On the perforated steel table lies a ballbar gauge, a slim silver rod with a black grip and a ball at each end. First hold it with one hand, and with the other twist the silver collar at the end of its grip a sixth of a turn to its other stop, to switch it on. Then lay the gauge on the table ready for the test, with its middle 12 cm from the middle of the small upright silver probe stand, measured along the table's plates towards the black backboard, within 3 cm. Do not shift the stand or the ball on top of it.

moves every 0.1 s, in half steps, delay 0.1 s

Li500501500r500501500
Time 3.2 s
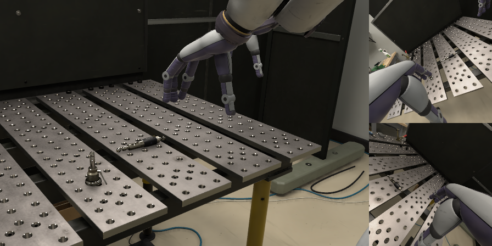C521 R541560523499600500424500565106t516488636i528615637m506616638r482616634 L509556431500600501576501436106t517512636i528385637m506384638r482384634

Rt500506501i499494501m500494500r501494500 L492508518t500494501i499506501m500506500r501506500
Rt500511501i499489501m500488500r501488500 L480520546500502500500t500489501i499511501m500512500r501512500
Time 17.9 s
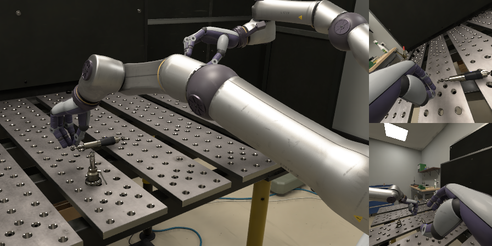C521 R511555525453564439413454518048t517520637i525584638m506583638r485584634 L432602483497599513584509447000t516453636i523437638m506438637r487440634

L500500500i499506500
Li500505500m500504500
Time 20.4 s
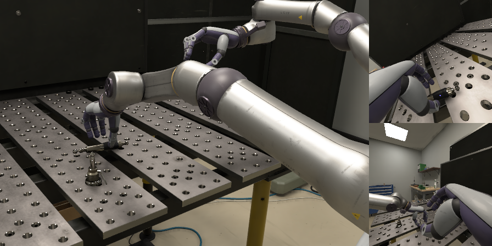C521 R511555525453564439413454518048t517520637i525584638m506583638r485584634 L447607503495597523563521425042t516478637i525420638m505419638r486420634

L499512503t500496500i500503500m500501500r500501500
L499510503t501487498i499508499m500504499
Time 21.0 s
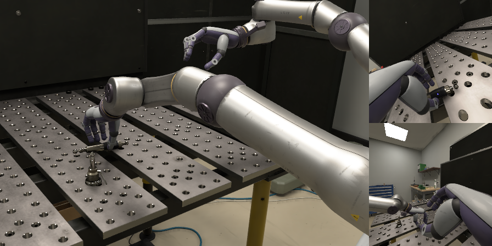C521 R511555525453564439413454518048t517520637i525584638m505583638r485584634 L447611504495597523563521425034t517473636i525423638m505422638r486422634

L499512503
L499510503
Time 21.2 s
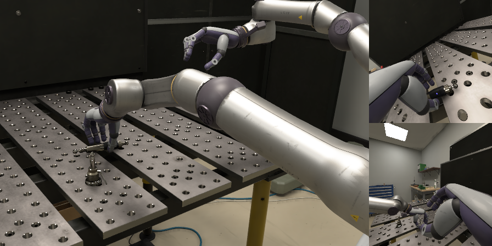C521 R511555525453564439413454518048t517520637i525584638m505583638r485584634 L447612505495597523563521425036t516475636i525423638m506422638r486422634

L499510503
L498510501
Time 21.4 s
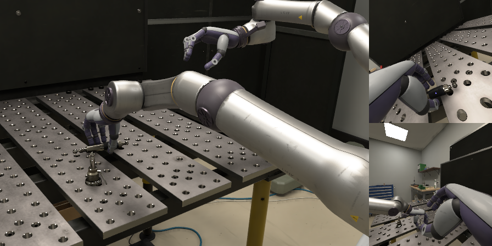C521 R511555525453564439413454518048t517520637i525584638m505583638r485584634 L447613505495597523563521425036t516475637i525423638m505422638r486422634

hold
hold
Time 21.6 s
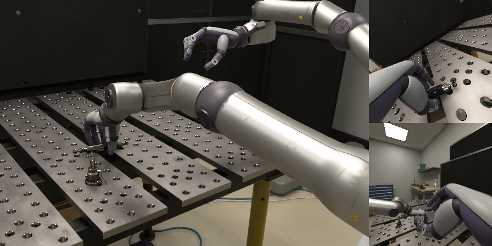C521 R511555525453564439413454518048t517520637i525584638m506583638r485584634 L447615505495597523563521425036t516475637i525423638m505422638r486422634

hold
Lt500496500i500504500m500505500r500505500
Lt500495500
Li500504500m500505500r500505500
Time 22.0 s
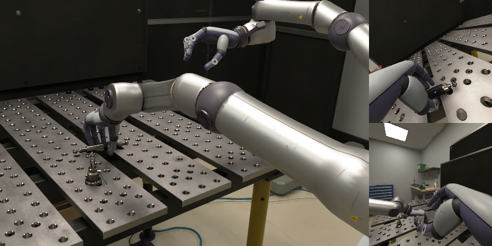C521 R511555525453564439413454518048t517520637i525584638m506583638r485584634 L447614505495597523563521425034t516474637i525424638m505424638r486423634

Lt500496500i500504500m500505500r500505500
Li500504500m500505500r500505500
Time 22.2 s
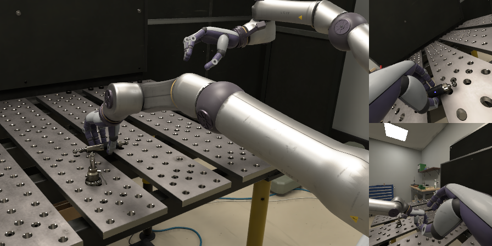C521 R511555525453564439413454518048t517520637i525584638m506583638r485584634 L447614505495597523563521425028t516471637i524427638m505427638r486427634

Lt500496500i500504500m500505500r500505500
Lt500501500i500505500m500501500r500506500
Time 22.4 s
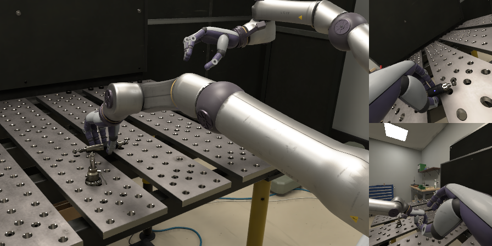C521 R511555525453564439413454518048t517520637i525584638m506583638r485584634 L447614505495597523563521425023t517469637i524429638m505430638r487430634

Lt500498500i500501500m500501500
Lt501487497i500506498m500504498
